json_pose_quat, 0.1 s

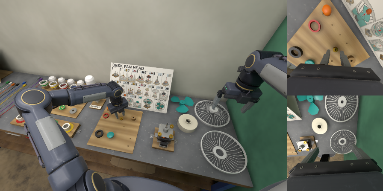R 465 -280 284, 0 0 -100, -1 -100 0, 110. L 488 255 53, 0 0 -100, 69 -72 0, 32. Base. Camera 53 16 712, 69 14 -71, 19 -98 0
{"right": {"position": [0.465, -0.280, 0.284], "rotation": [0.000, 1.000, -0.004, 0.000], "gripper": 0.110}, "left": {"position": [0.488, 0.255, 0.053], "rotation": [0.001, 0.927, 0.375, -0.001], "gripper": 0.032}, "base": [0.000, 0.000, 0.000]}

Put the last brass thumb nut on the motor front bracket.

{"right": {"rotation": [0.000, 1.000, -0.004, 0.001]}, "left": {"position": [0.488, 0.255, 0.049]}}
